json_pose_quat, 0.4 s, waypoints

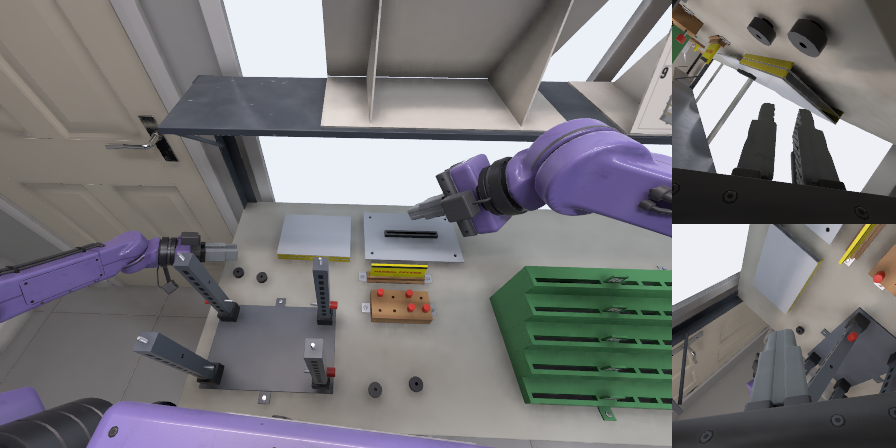R 429 -101 317, 36 53 -77, -59 -51 -62, 0. L 462 308 74, 34 -85 -40, 76 50 -42, 18. Base. Head 6 52. Camera 125 8 649, 62 6 -78, 10 -99 0
{"right": {"position": [0.429, -0.101, 0.317], "rotation": [0.331, -0.867, 0.366, -0.066], "gripper": 0.000}, "left": {"position": [0.462, 0.308, 0.074], "rotation": [0.368, 0.291, 0.783, -0.408], "gripper": 0.018}, "base": [0.000, 0.000, 0.000], "head": [0.100, 0.900]}

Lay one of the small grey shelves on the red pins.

{"right": {"position": [0.451, -0.086, 0.264], "rotation": [0.309, -0.764, 0.565, 0.032]}, "left": {"position": [0.513, 0.278, 0.074], "rotation": [0.199, 0.144, 0.897, -0.369]}}
